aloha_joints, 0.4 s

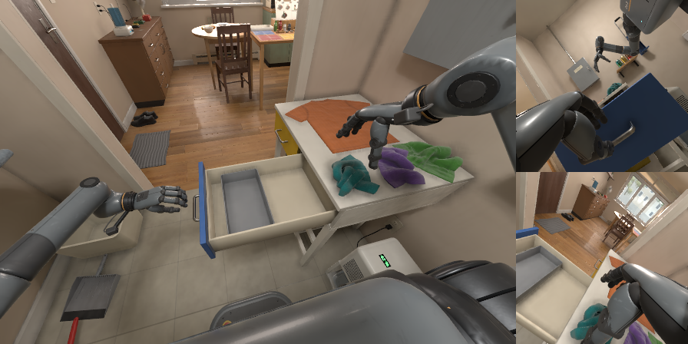R joints -13 68 49 129 -100 96 -160, 383 -338 1015, 0 0 -100, 100 0 0, 96, tips 17 -13 122, 29 106 123, 6 107 125, -18 107 121. L joints 24 55 -31 81 143 -74 -95, 504 177 745, -2 -68 -73, 0 73 -68, 32, tips 17 -23 123, 26 -71 125, 6 -71 125, -15 -71 121. Torso joints 542. Base. Head -14 49. Camera 126 -19 1294, 64 -16 -75, -25 -97 0
[0.427, 0.964, -0.547, 1.405, 2.488, -1.287, -1.662, 0.33, 0.017, -0.023, 0.123, 0.026, -0.071, 0.125, 0.006, -0.071, 0.125, -0.015, -0.071, 0.121, -0.223, 1.195, 0.848, 2.253, -1.743, 1.667, -2.800, 1.00, 0.017, -0.013, 0.122, 0.029, 0.106, 0.123, 0.006, 0.107, 0.125, -0.018, 0.107, 0.121, 0.542, 0.000, 0.000, 0.000, -0.248, 0.850]

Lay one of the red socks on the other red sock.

[0.447, 1.062, -0.617, 1.464, 2.576, -1.216, -1.678, 0.44, 0.017, -0.015, 0.123, 0.027, -0.078, 0.125, 0.006, -0.079, 0.125, -0.016, -0.079, 0.121, -0.225, 1.192, 0.853, 2.257, -1.742, 1.670, -2.800, 1.00, 0.017, -0.013, 0.122, 0.029, 0.106, 0.124, 0.006, 0.107, 0.125, -0.018, 0.107, 0.121, 0.542, 0.000, 0.000, 0.000, -0.247, 0.850]
